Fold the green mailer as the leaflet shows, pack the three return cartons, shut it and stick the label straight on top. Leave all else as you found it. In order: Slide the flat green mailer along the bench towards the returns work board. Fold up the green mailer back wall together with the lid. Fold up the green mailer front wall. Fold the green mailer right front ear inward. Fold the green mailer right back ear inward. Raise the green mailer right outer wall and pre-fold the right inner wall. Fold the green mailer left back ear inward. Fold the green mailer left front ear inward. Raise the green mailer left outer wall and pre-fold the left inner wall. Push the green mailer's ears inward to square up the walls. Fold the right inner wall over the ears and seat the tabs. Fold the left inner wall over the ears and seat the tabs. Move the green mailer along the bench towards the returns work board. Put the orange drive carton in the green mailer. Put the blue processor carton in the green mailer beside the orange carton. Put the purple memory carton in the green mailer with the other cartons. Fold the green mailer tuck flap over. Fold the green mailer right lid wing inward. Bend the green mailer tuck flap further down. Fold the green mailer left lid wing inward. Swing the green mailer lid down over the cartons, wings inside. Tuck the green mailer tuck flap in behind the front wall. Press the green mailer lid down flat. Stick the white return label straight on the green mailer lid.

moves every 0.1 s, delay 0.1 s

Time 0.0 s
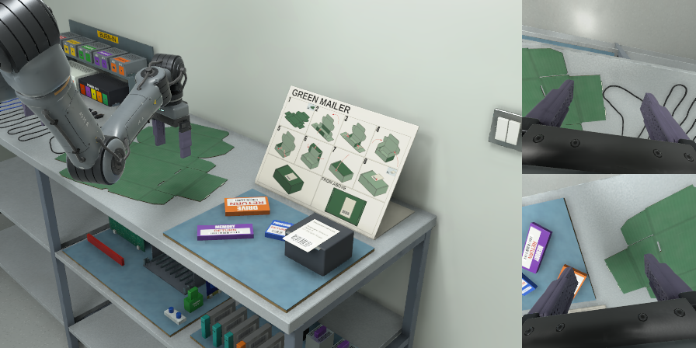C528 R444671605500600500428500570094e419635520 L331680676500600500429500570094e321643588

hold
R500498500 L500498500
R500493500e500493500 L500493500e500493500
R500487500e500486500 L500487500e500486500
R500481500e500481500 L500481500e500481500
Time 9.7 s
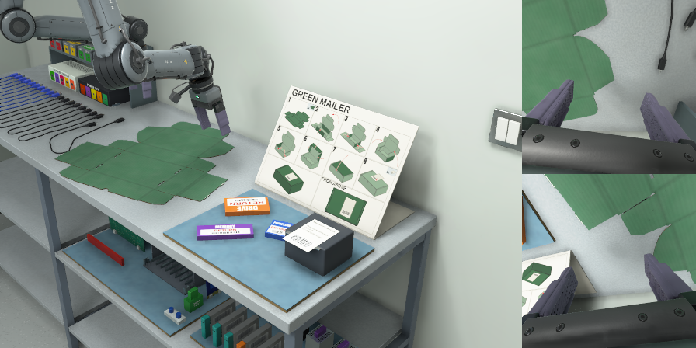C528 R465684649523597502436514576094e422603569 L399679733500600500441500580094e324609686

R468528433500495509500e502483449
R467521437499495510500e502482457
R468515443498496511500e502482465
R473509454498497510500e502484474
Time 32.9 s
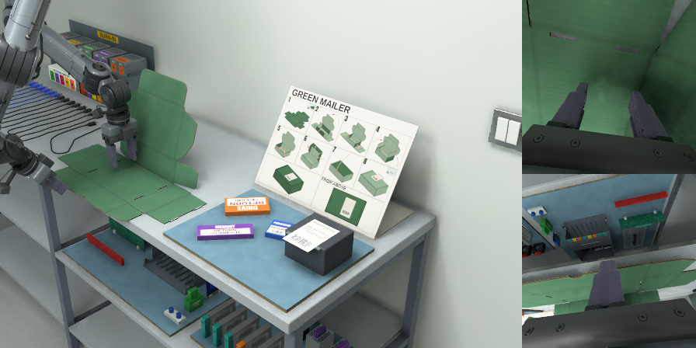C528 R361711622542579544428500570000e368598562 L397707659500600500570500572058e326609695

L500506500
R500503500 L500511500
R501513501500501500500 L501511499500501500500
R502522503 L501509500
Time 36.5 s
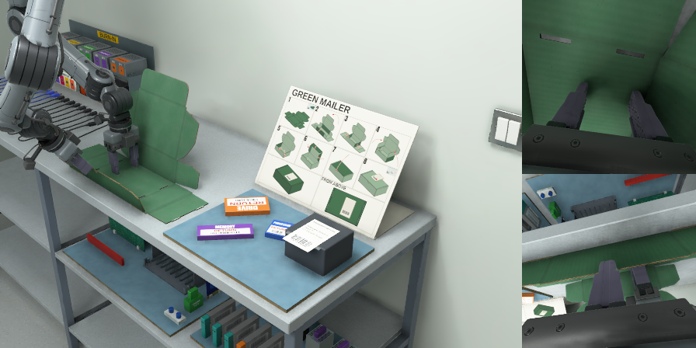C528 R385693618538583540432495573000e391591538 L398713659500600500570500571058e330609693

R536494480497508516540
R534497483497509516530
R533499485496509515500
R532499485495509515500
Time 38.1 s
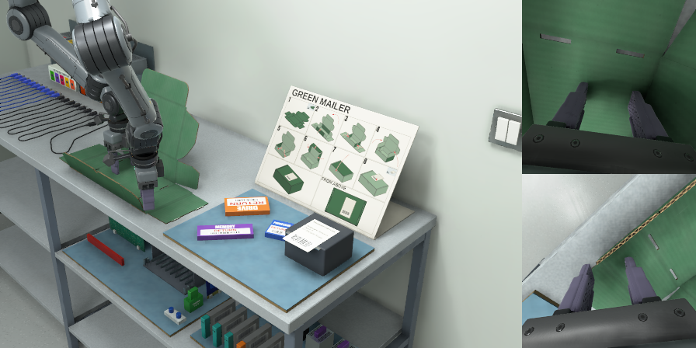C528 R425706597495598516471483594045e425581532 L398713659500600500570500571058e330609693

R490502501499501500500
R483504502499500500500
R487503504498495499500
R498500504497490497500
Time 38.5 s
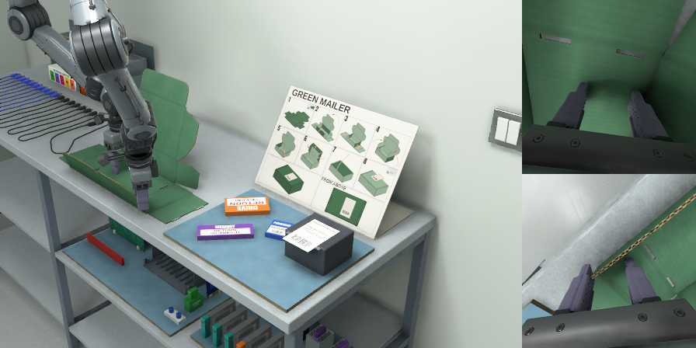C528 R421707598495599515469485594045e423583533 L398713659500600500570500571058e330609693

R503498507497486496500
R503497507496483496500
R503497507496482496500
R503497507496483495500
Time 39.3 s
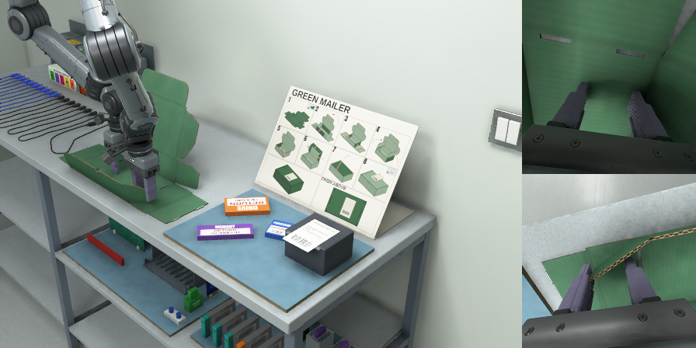C528 R424704607503600502429500570045e428588541 L398713659500600500570500571058e330609693

R485493542503500504500
R475496539506500507500
R466503532508500509500
R462509523508500510500
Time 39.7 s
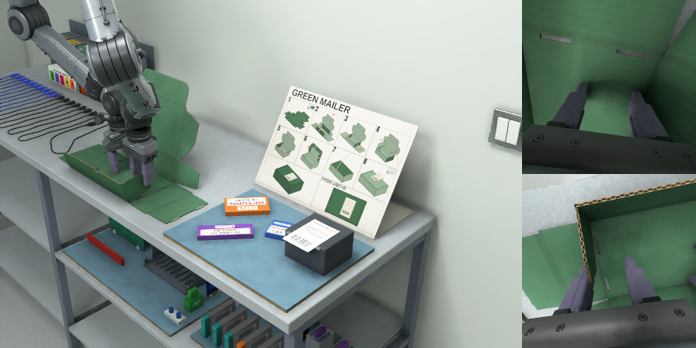C528 R415703625495599511429489569045e425594548 L398713659500600500570500571058e330609693

R466510511506500507500
R476507502
R488503498
R498500499
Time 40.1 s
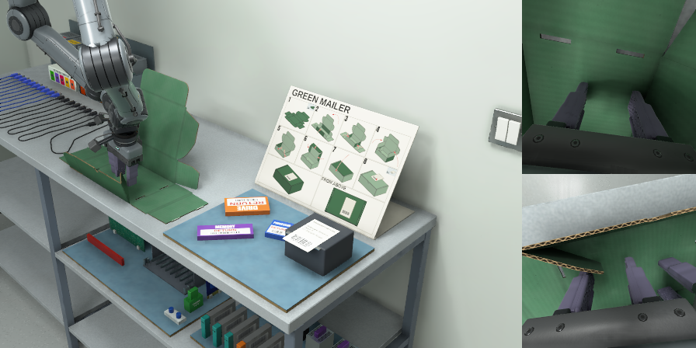C528 R404706628489598516430481569045e421596550 L398713659500600500570500571058e330609693

R511497499499500499500
R524493497498500498500
R536491488495500495500e516492496
R542489480493500492500
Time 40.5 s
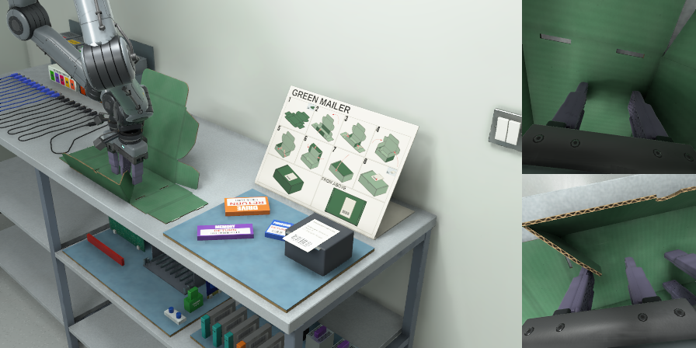C528 R414703626493599512429487569045e424594549 L398713659500600500570500571058e330609693

R542488483495498492500
R539490489500495494500
R531496492506491496500
R521502491511488497500
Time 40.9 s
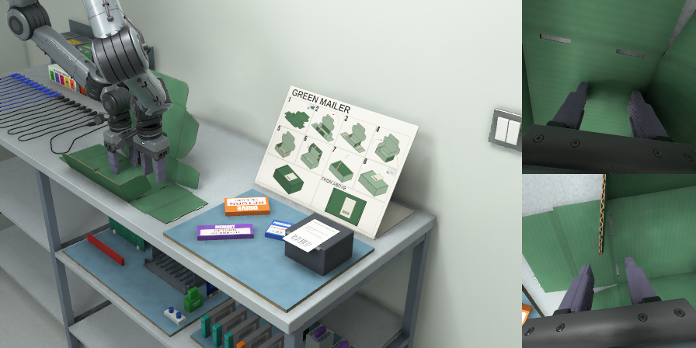C528 R430699620502599512423494564045e432588544 L398713659500600500570500571058e330609693

R516505490513487497500
R516506490513487497500
R516506491513487496500
R516505492513487495500
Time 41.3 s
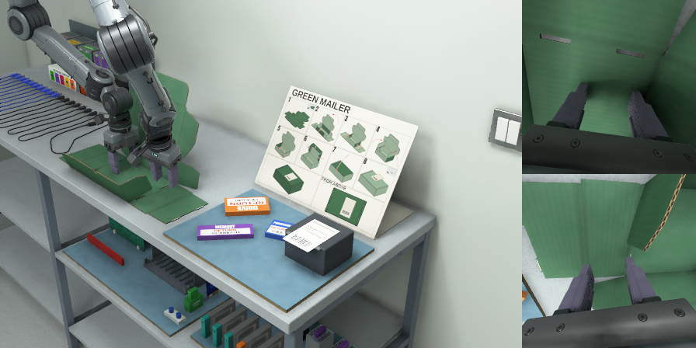C528 R437701616503595531411488545045e435582538 L398713659500600500570500571058e330609693

R518506495513487494500
R521507501512488494500
R522508513508492496500
R521508524504496498500
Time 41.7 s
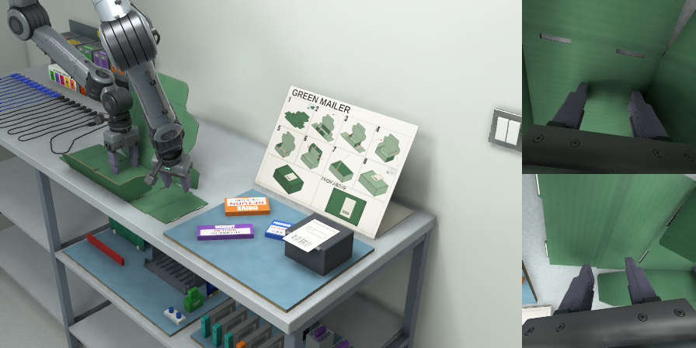C528 R446704617504588547404490527045e437582540 L398713659500600500570500571058e330609693

R516507528
R511505526
R504504522500501500500
R498503517499503500500
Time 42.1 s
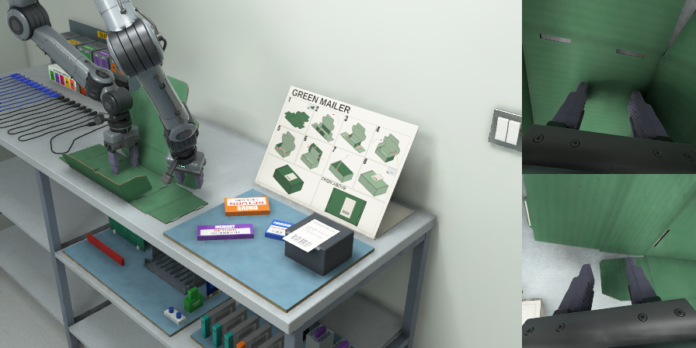C528 R452707629504587549404490526045e437588548 L398713659500600500570500571058e330609693

R493500504498508499500
R492497495498513498500e491500491
R488496488498516498500
R485496486498517498500
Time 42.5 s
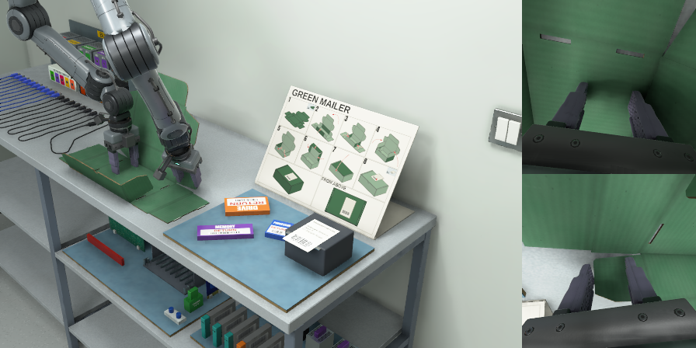C528 R449706628514589544410493542045e433588545 L398713659500600500570500572058e330609693

R485497489497517498500
R487499493495517499500
R487499496494517501500
R483499496494515503500
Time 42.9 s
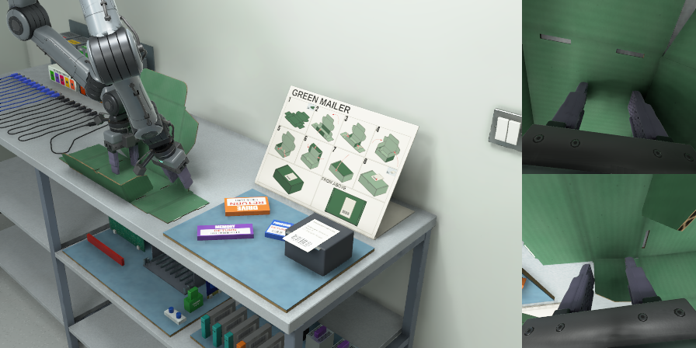C528 R444705624526591532424499565045e426590543 L398713659500600500570500572058e330609693

R471498497491508507500
R459498500490502511500
R451498513497498512500
R452500524504496510500
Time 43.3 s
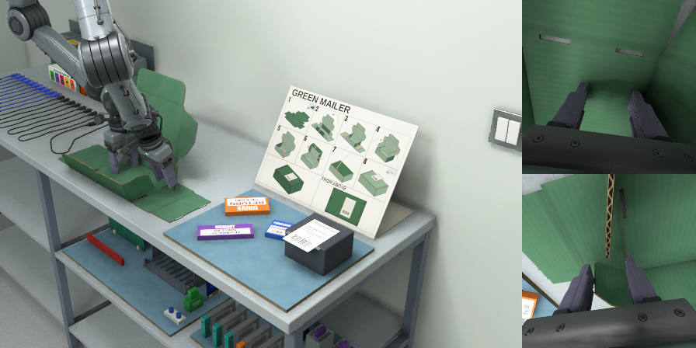C528 R429704625517596521429497570045e421593544 L398713659500600500570500572058e330609693

R464503531507496509500e493510513
R473507533508496509500
R486507531506498507500
R494505522
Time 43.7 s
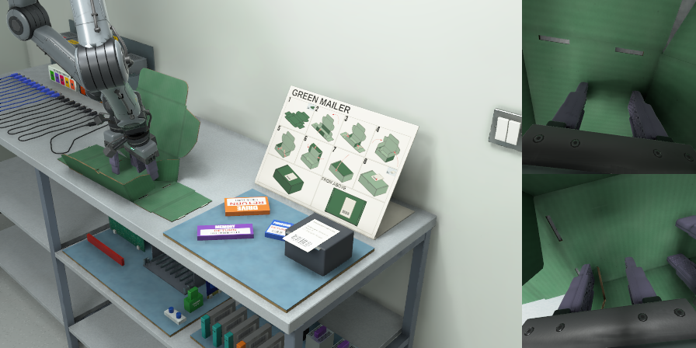C528 R418706640505595531427482566045e418598551 L398713659500600500570500572058e330609693

R499502511
R500501502
hold
hold
hold
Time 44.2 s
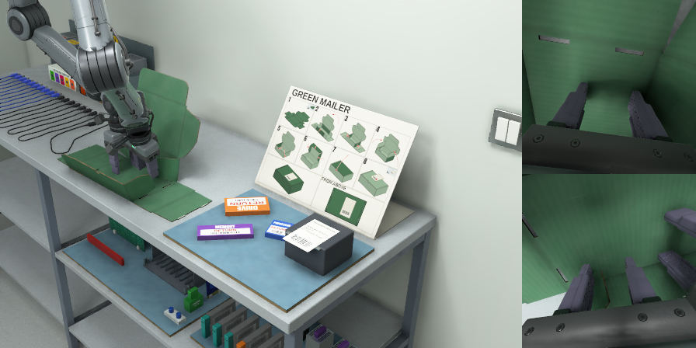C528 R418707643504595531427481566045e418599554 L398713659500600500570500572058e330609693

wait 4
R500498488499500499500
R502495477498500498500
R510493467496502495500
R518492464494503493460
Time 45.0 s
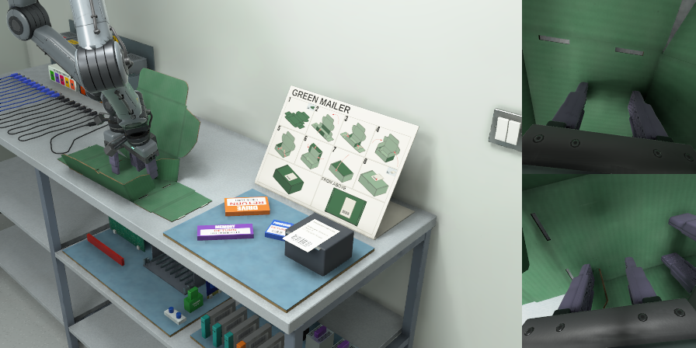C528 R419705636507595529427485566045e419595548 L398713659500600500570500572058e330609693

R517493459493502493460
R517494458494502493460e510483480
R524494462496502494500
R534494468497502496465
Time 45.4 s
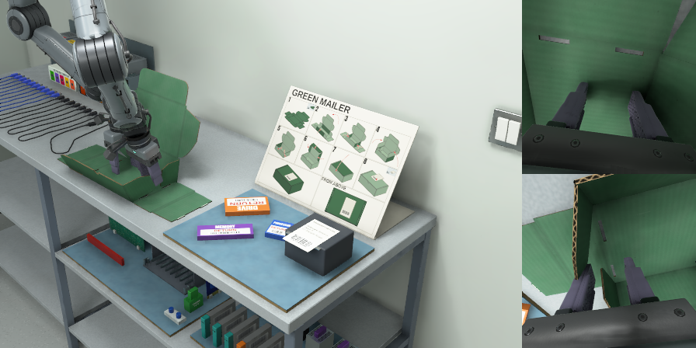C528 R427702619517596520428499570028e423588539 L398713659500600500570500572058e330609693

R541492472497502496500
R542493473498501496500
R541495474498501496500
R539498475498501496500
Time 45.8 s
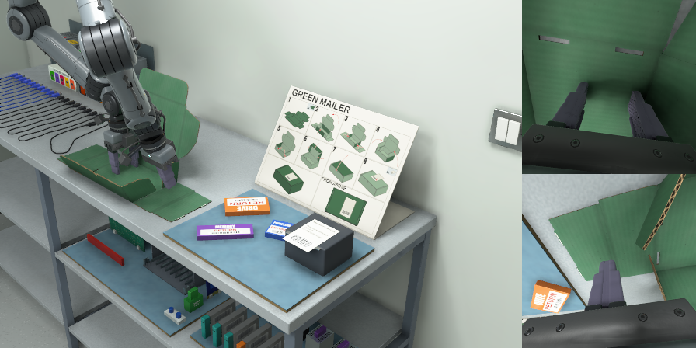C528 R445699606524596516430506571000e429581533 L398713659500600500570500572058e330609693

R531508479498501497500
R523519483
R516525487e501509510
R510526490e499512512
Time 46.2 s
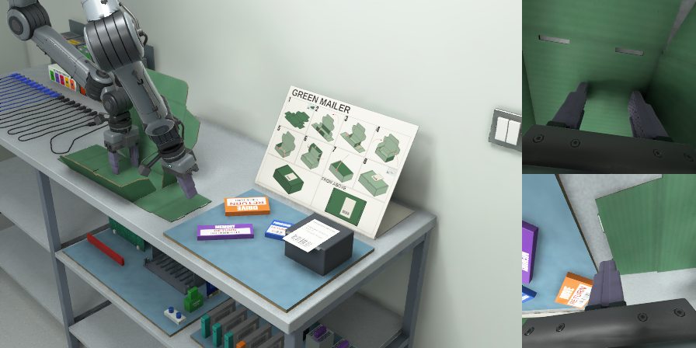C528 R457704597527595513431509572000e431581535 L398713659500600500570500572058e330609693

R504522495e496512511
R498515499e495510509
R496507502e497506506
R494502504
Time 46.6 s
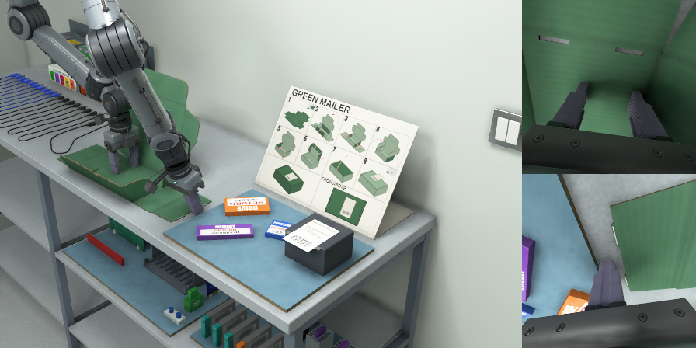C528 R459712596527595514431509572000e429585539 L398713659500600500570500572058e330609693

R493501505
R493501505
hold
R496500502
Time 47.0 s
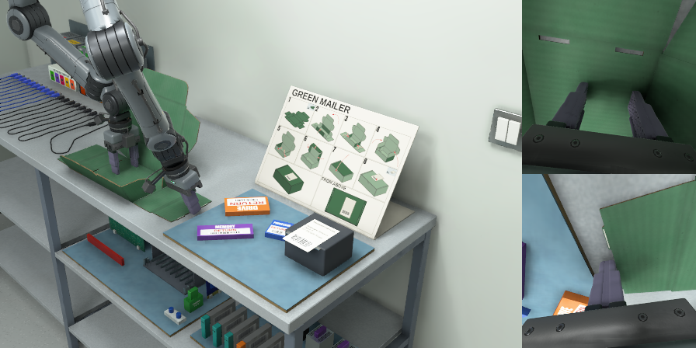C528 R457712597528595513431510572000e428586539 L398713659500600500570500572058e330609693

hold
R497499501
R497498501
R497496501
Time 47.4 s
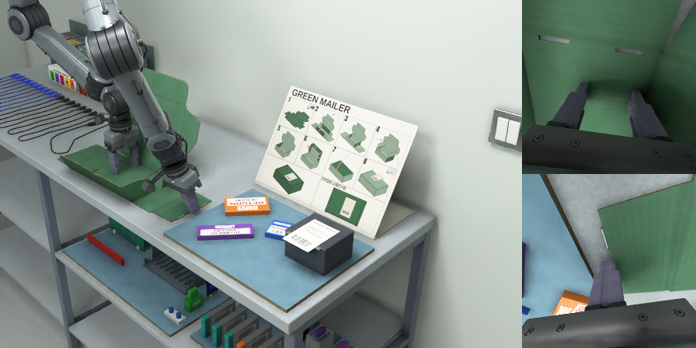C528 R457712597528595513431510572000e429586539 L398713659500600500570500572058e330609693

R496494502
R496493502
R495491503
R494489504
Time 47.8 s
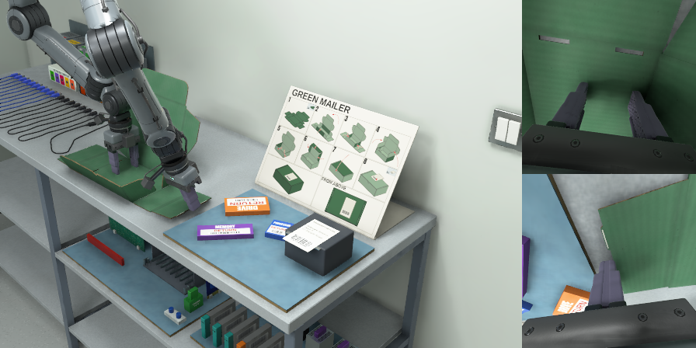C528 R457709597528595513431511572000e429584537 L398713659500600500570500572058e330609693

R492487505504499504500
R491485507507497508500
R489485509509496510500
R487487510509496509500
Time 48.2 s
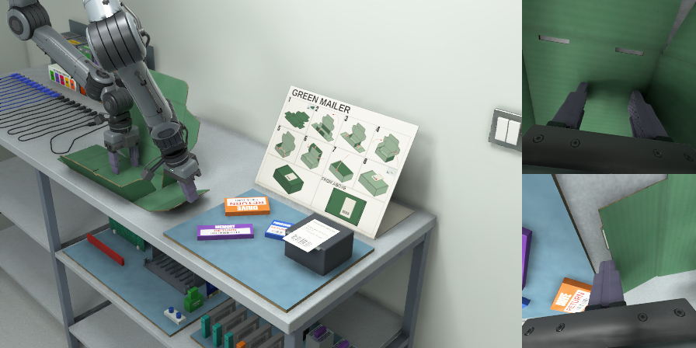C528 R455702599520596521429499570000e432578533 L398713659500600500570500572058e330609693

R490492508507498506500
hold
hold
R496501503
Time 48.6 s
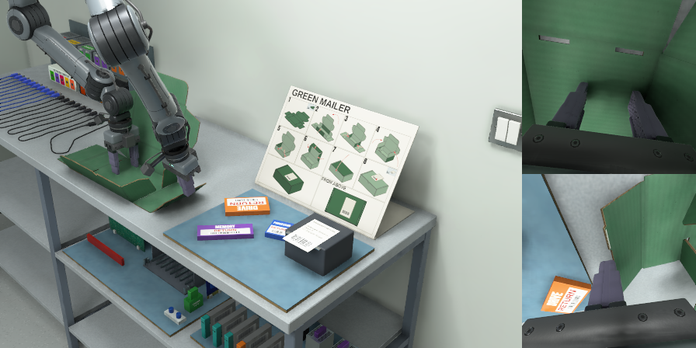C528 R453700601515595526428493569000e433576532 L398713659500600500570500572058e330609693

R496501504501499501500
R496499511501497501500
R494496519501496501526
R487492524501498500500
R478488521500500499540
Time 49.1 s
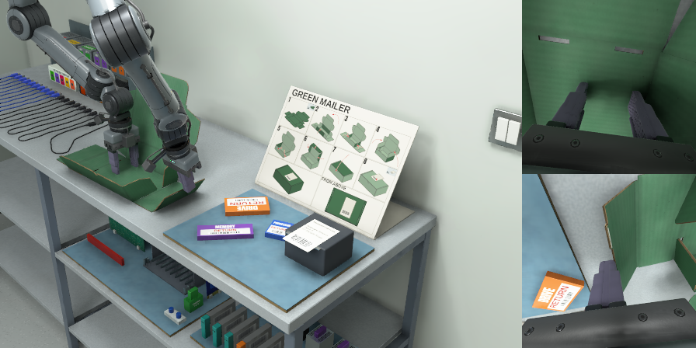C528 R451698606514595527425493566000e433578533 L398713659500600500570500572058e330609693

R476482517499501499540
R475479517499500499540
R472484520500500500540e497503501
R469491523502499503535
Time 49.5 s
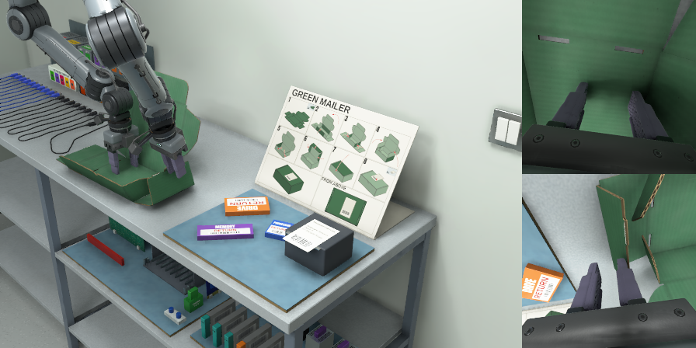C528 R441690615516595525425495566039e432578533 L398713659500600500570500571058e330609693

R469499525504498506500
R470507526506497507500
R470511526506497506500
R472511524504498504500
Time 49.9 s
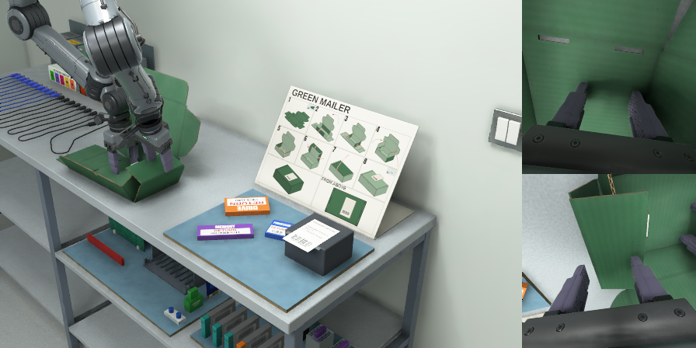C528 R428692627506594533424483562059e427585537 L398713659500600500570500571058e330609693

R477508520502499503500
R483505515501500501500
R491503508
R496502503
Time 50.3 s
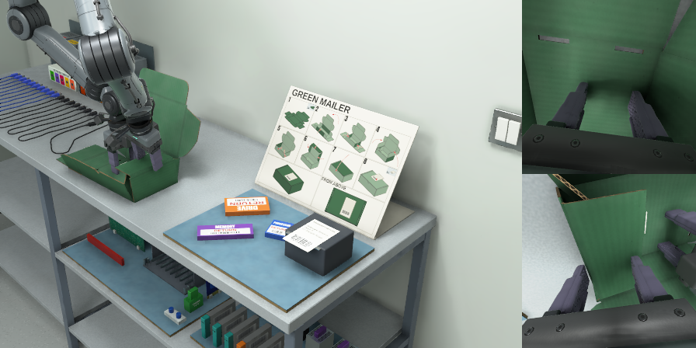C528 R422694633504594534424481562060e424589541 L398713659500600500570500571058e330608693

R504497496500500500500
R512492489499501499484
R524485478497502496500
R532480470495503493500
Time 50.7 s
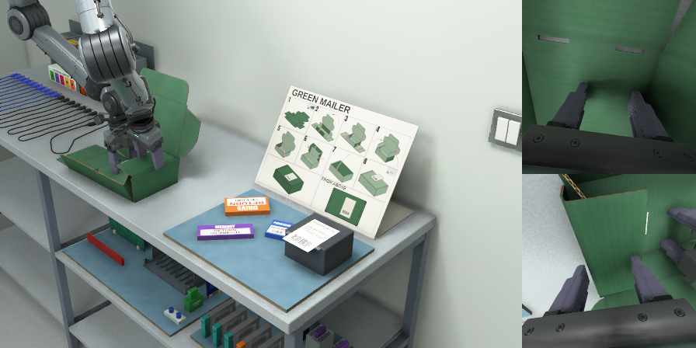C528 R426690629507594532424484563060e426585537 L398713659500600500570500571058e330609693

R534476469494503493500e520473481
R529471472494502494500
R517463483494502495500
R499461497494502497500 L496507499500500500487
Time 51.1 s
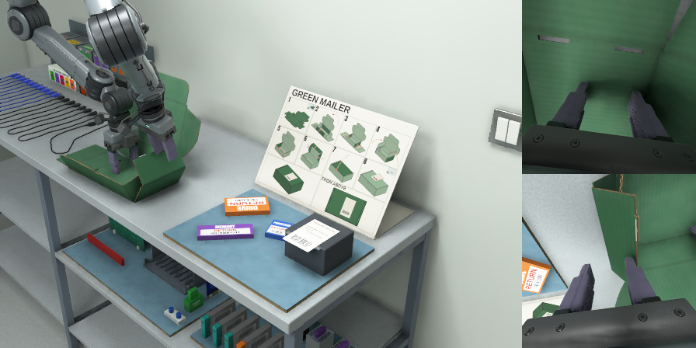C528 R437677618516596524426496567044e434574530 L398713659500600500570500571058e330609693

R481477514493501501500 L493496502500498499500
R468496525492500504500 L489485506501495498500
R464513530493500505500 L484483514501488495500
R470526525494500505500e479536533 L480489517501481493500
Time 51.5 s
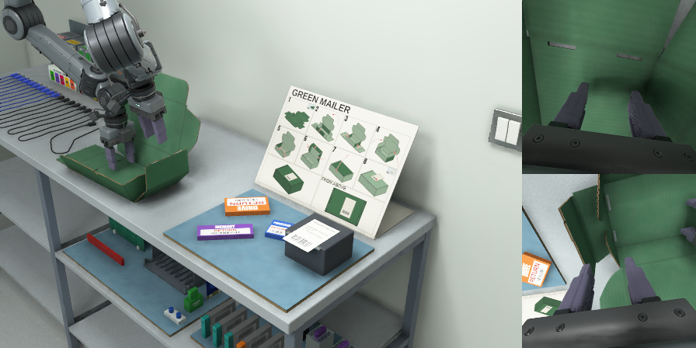C528 R426673627512598514426500567044e428585537 L394708662504600501563497578045e321609697

R479539516496500503500e493523529 L478494517501478492500
R489546509e502514524 L479497518501477491500
R494548504e501512521 L479498518500477490500
R495546504e498513520 L478498517500478490500
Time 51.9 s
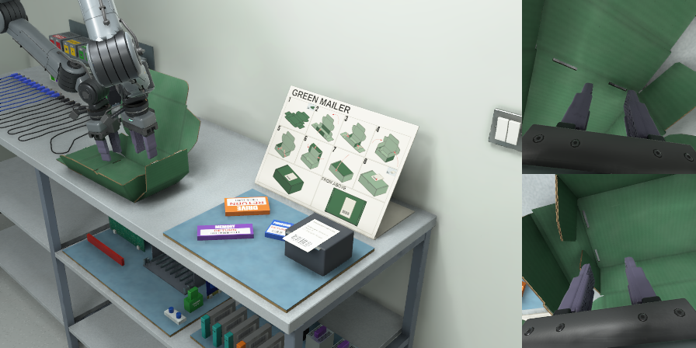C528 R420692632509599510426500567044e426594549 L384706670516599505532490594045e306605703

R496541503e496512519 L478497518499478490500
R499535501e495510516 L480497518498478490500
R500529500e495507514 L483498519497479489500
R500523499e496506512 L486499519496480488500
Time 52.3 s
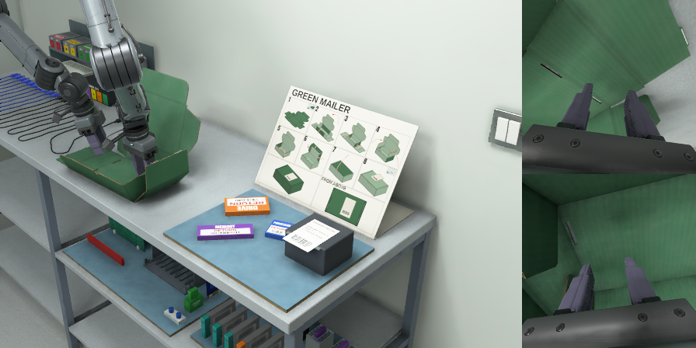C528 R419708633509599510426500567044e424598557 L375705678529595509497491600045e293601705

R501516500 L495500521494481487500
R500510500 L504502522492483487500
R500507500 L512503519492488488500
R500508500 L514503515494492490500
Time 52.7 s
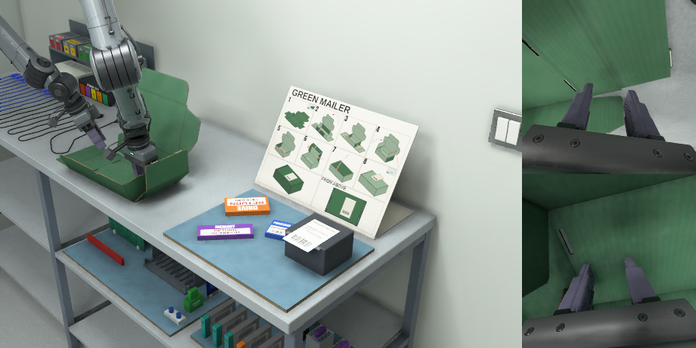C528 R419712633509599510426500567044e424599559 L377705687544589508472506596045e288597705

L509502509496496495500
R500509500 L503501503
hold
hold
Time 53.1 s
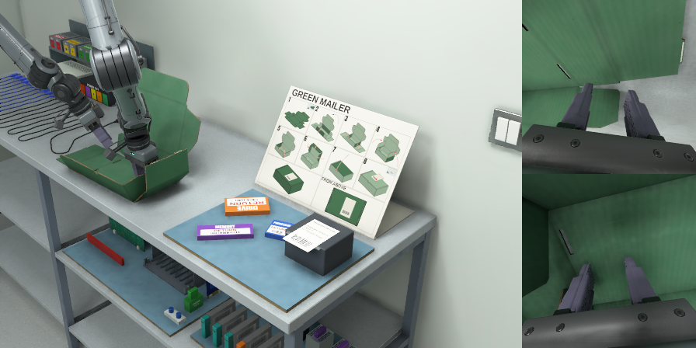C528 R419712633509599510426500567044e423600560 L379706689548587506469511594045e288598706

hold
hold
L499499502
hold
L499500502
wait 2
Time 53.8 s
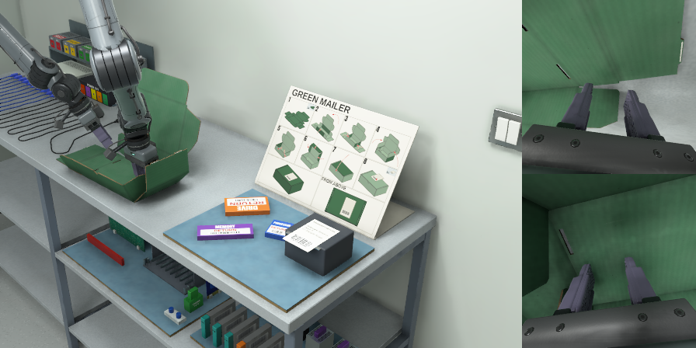C528 R419712633509599510426500567044e423600560 L379706689548588506469511595045e288598706

hold
L510502507500499499500
L520504511500498499500
L520503508500497500500
L511502500500495501500
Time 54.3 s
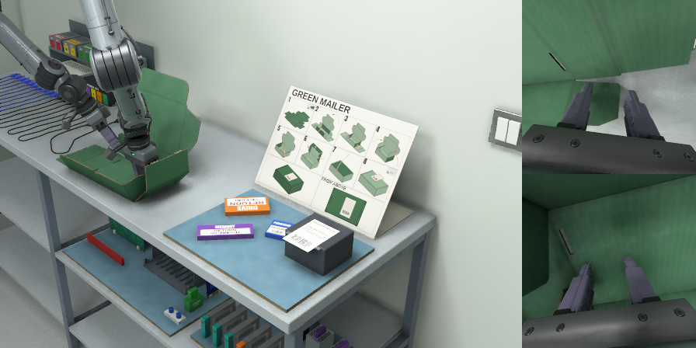C528 R419712633509599510426500568044e423600560 L386707692548587507467511594045e293600705

L502499494501491502500
L494497491502487503500
L489496486502484502500
L488497484502483503500
